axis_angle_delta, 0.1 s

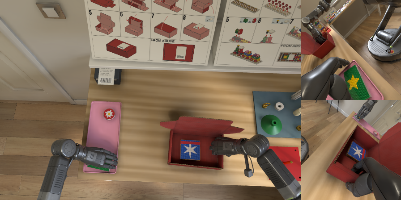R 562 -76 26, 0 -9 -100, 1 100 -9, 5, tips 14 36 124, 21 55 124, 5 56 124, -13 57 122, -28 58 110. L 433 447 31, 0 0 -100, 5 100 0, 96, tips 15 21 118, 21 -113 121, 4 -116 120, -13 -116 117, -28 -112 97. Base. Camera 369 202 1163, 33 6 -94, 16 -99 -1

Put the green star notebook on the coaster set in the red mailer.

right position: -0.2 0.0 -0.6; rotation: -0.21 0.98 -0.02 0.4; gripper: 0.0; thumb: 0.3 2.0 -0.7; index: 0.0 -0.7 -0.2; middle: -0.1 -0.3 -0.2; ring: 0.1 -0.3 -0.1; little: -0.1 -0.1 -0.1
left position: 0.0 0.0 -1.5; rotation: 0.36 -0.44 0.82 0.1; thumb: 0.0 0.1 0.1; index: 0.0 -0.4 -0.3; middle: 0.0 0.0 0.1; ring: 0.0 0.0 0.0; little: 0.0 -0.1 -0.1
base: 0.0 0.0 0.0
